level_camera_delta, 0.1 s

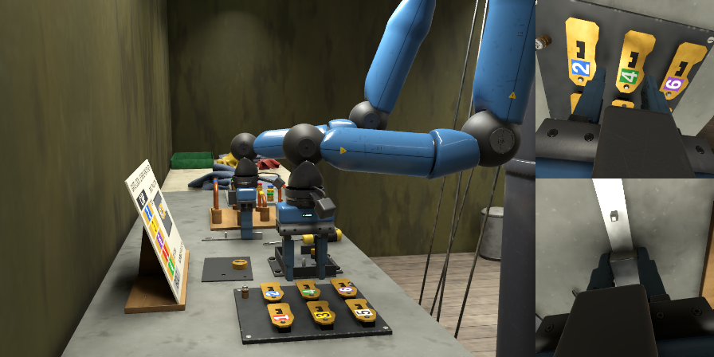R -60 339 1354, 0 100 0, -8 0 100, 32. L 62 299 903, 0 100 0, 99 0 13, 46. Base. Camera 356, 0 14 99, 100 1 0

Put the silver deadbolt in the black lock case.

R500479499500500500468 L500500500 B500500500
